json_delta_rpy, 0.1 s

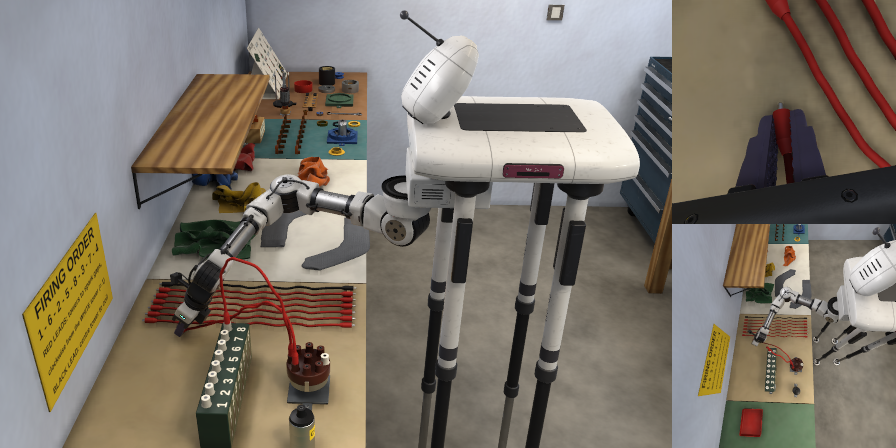R 843 128 16, 45 -14 -88, -31 -95 -1, 12. Base. Camera 344 1630 1202, 4 -87 -49, -100 -5 0

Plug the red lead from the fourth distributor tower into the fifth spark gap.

{"arm": {"position": {"x": -4.7, "y": 4.3, "z": 9.7}, "rotation": {"roll": 0.6, "pitch": 1.9, "yaw": 0.0}, "grip": 0.00}}
